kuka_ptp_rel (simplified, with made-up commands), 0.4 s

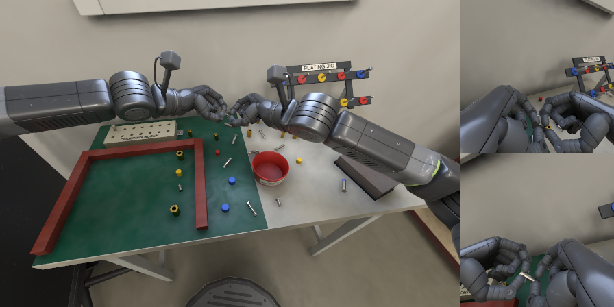R joints 82 32 -68 110 47 -49 102, 541 65 103, 1 83 -55, 100 0 0, 0, tips 18 34 107, 19 54 108, 7 45 63, -10 43 56, -22 42 51. L joints 118 54 -109 115 70 -26 96, 542 72 113, 2 -77 -63, -100 -1 -1, 0, tips 18 -35 106, 19 -54 107, 7 -43 69, -10 -40 61, -21 -39 55. Torso joints 180. Base. Camera 160 11 408, 64 9 -76, 12 -99 -2

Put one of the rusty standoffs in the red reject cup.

R: PTP_REL {A1 -0.40, A2 0.72, A3 0.02, A4 0.24, A5 0.14, A6 0.50, A7 -0.39}
R: GRIP(8.9)
R: SET_thumb({thumb_x 0.0, thumb_y -5.1, thumb_z -0.1})
R: SET_index({index_x -1.0, index_y 8.7, index_z -0.1})
R: SET_middle({middle_x 0.0, middle_y -1.3, middle_z 5.9})
R: SET_ring({ring_x 0.3, ring_y -1.1, ring_z 4.0})
R: SET_little({little_x 0.1, little_y -1.6, little_z 3.1})
L: PTP_REL {A1 0.69, A2 0.57, A3 -0.25, A4 -0.11, A5 1.96, A6 0.07, A7 -1.83}
L: GRIP(0.1)
L: SET_middle({middle_x 0.1, middle_y -0.1, middle_z -3.8})
L: SET_ring({ring_x 0.1, ring_y -0.4, ring_z -2.9})
L: SET_little({little_x -0.5, little_y -0.8, little_z -2.2})
